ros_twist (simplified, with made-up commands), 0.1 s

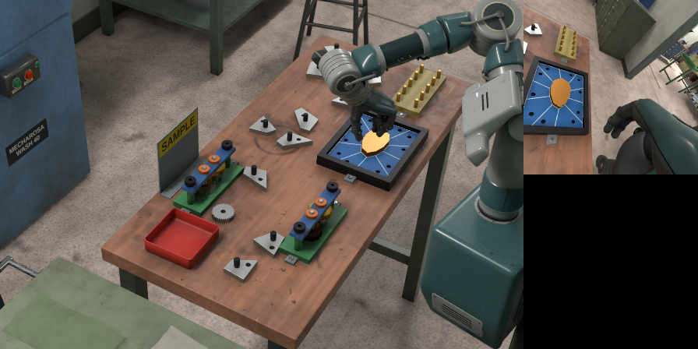R 446 -199 194, -2 1 -100, -32 -95 0, 32, tips 15 23 124, 23 70 125, 6 71 125, -10 40 66, -22 39 59. Base. Camera -341 1110 1347, 49 -59 -65, -75 -66 3

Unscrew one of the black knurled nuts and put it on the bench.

twist: {linear: {x: -0.004, y: 0.050, z: -0.051}, angular: {x: 0.03, y: -0.06, z: -1.67}}
gripper: {position: 0.033}
thumb: {thumb_x: 0.000, thumb_y: 0.000, thumb_z: 0.000}
index: {index_x: 0.000, index_y: 0.000, index_z: 0.000}
middle: {middle_x: 0.000, middle_y: 0.000, middle_z: 0.000}
ring: {ring_x: 0.000, ring_y: 0.000, ring_z: 0.000}
little: {little_x: 0.000, little_y: 0.000, little_z: 0.000}
cmd_vel: {linear: {x: 0.000, y: 0.000}, angular: {z: 0.00}}
